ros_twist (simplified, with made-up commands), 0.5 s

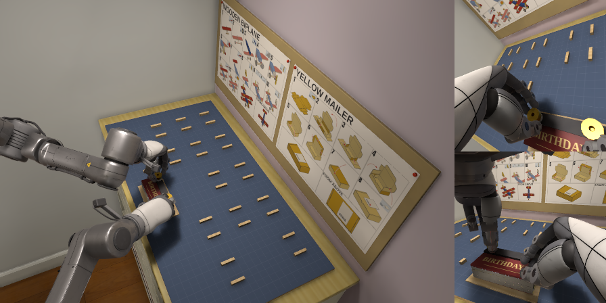R 465 84 63, 29 58 -76, 96 -15 25, 4, tips 17 40 134, 25 60 136, 7 61 136, -11 43 72. L 514 175 75, 0 0 -100, -84 -54 0, 20, tips 16 -32 134, 26 -69 136, 7 -68 136, -11 -43 71. Base. Camera 239 -478 868, 45 55 -70, 81 -58 7

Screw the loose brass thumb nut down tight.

right_twist: {linear: {x: 0.000, y: 0.001, z: 0.000}, angular: {x: 0.00, y: 0.00, z: 0.00}}
right_gripper: {position: 0.006}
right_thumb: {thumb_x: 0.000, thumb_y: 0.000, thumb_z: 0.000}
right_index: {index_x: 0.000, index_y: 0.000, index_z: 0.000}
right_middle: {middle_x: 0.000, middle_y: 0.000, middle_z: 0.000}
right_ring: {ring_x: 0.000, ring_y: 0.000, ring_z: 0.000}
left_twist: {linear: {x: 0.001, y: 0.002, z: -0.002}, angular: {x: -0.01, y: -0.01, z: -1.77}}
left_gripper: {position: 0.002}
left_thumb: {thumb_x: 0.001, thumb_y: -0.021, thumb_z: -0.006}
left_index: {index_x: -0.002, index_y: 0.012, index_z: -0.004}
left_middle: {middle_x: 0.000, middle_y: 0.012, middle_z: -0.005}
left_ring: {ring_x: 0.000, ring_y: 0.000, ring_z: -0.010}
cmd_vel: {linear: {x: 0.000, y: 0.000}, angular: {z: 0.000}}
